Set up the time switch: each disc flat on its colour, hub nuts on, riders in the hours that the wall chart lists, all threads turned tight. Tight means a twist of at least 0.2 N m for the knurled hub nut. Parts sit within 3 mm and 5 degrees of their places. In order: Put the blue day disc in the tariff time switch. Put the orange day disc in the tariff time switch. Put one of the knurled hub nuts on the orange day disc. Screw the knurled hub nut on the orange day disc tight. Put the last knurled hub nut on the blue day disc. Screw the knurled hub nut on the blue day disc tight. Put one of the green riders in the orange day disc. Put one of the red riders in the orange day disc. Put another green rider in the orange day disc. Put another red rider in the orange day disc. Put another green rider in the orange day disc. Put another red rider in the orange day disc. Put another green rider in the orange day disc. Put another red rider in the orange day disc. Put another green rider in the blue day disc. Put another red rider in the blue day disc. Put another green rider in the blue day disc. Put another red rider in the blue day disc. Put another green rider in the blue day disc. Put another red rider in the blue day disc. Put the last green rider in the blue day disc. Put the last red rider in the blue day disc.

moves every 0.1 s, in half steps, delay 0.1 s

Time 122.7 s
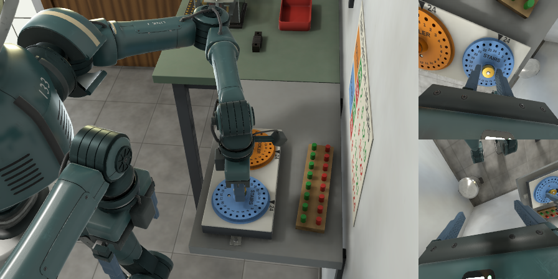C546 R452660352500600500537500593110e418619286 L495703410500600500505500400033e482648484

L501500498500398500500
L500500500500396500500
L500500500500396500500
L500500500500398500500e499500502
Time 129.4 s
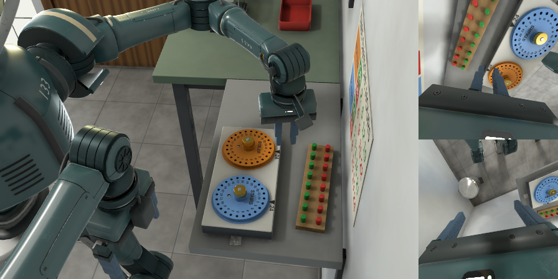C546 R452660352500600500537500593110e418619286 L524690434500600503401500516020e479640493

L550526540503606499500
L548530538501606498500e495496507
L547536535501606498500e496498505
L540540531501606498500e497510501
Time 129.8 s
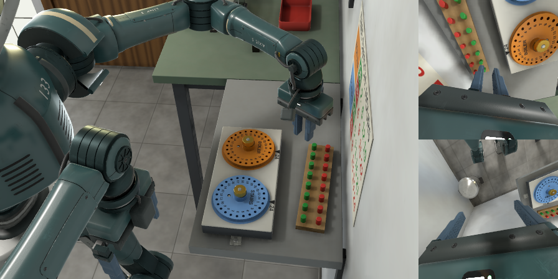C546 R452660352500600500537500593110e418618286 L535696444504600503443500582020e478640493

L530544523501606498500e497514501
L522542516499598497500
L510534508501562498500
L504524501501522498500
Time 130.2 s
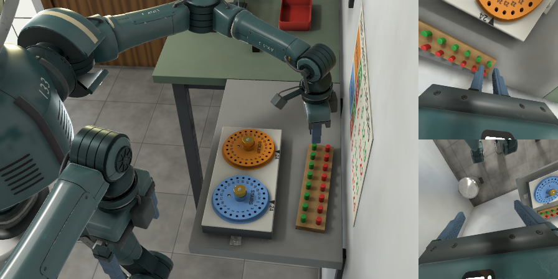C546 R452660352500600500537500593110e418619286 L541706448506600499512500599020e478643493

L500516500500504500500
L500510500
hold
hold
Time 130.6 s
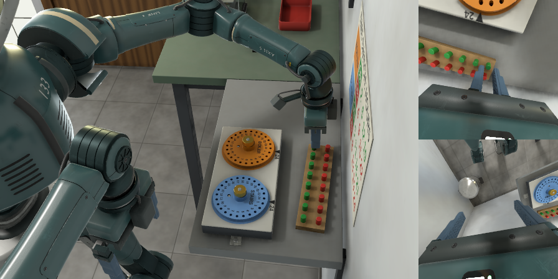C546 R452660352500600500537500593110e418619286 L541709448506600499517500599020e478644493

hold
L497510501
L496522501
L496522501
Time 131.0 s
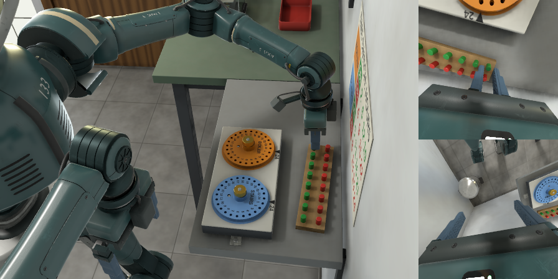C546 R452660352500600500537500593110e418619286 L540711449506600499517500599020e478645493

L498516499
L500508500
L500504500
hold
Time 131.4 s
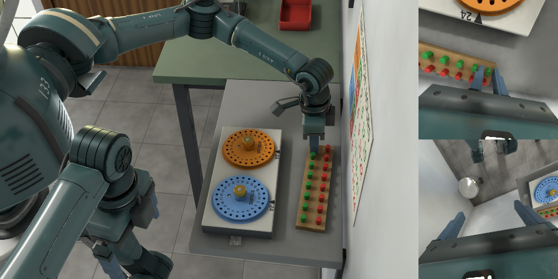C546 R452660352500600500537500593110e418619286 L540713448506600499517500599020e478645493

L500502500500500500487
hold
L500500500
hold
hold
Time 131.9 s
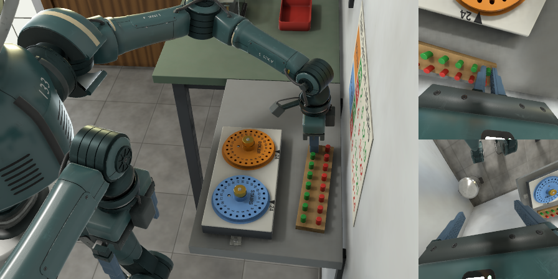C546 R452660352500600500537500593110e418619286 L540714448506600499517500599011e478645493

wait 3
L500482500
L496464499
L474456491
L445456481
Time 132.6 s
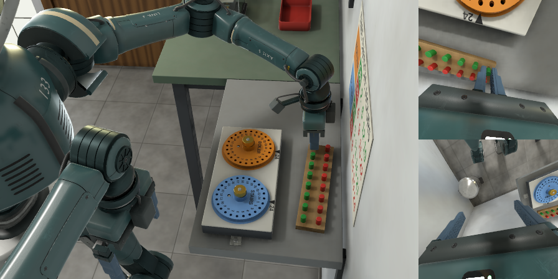C546 R452660352500600500537500593110e418619286 L539709448506600499517500599011e477643495

L422460475
L409468469
L413480470
L424492474
